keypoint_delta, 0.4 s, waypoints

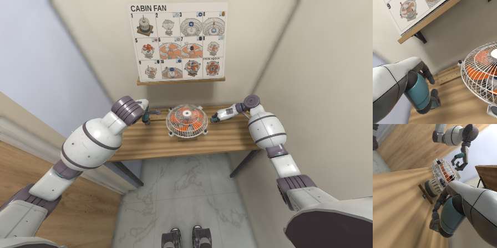R 198 654 552, -33 88 33, -93 -24 -28, 1, tips 24 42 133, 27 72 136, 9 56 78. L -213 517 458, -2 99 14, 22 14 -97, 7, tips 24 -39 133, 26 -78 135, 9 -55 93. Base. Head -5 51. Camera 732, 0 78 63, 100 0 0

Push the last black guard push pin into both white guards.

R487468536499513450507513459t501505498i501495497m500500500 L500500500501501495499500504t500500500i500500501m500500500 B500500500 E500500
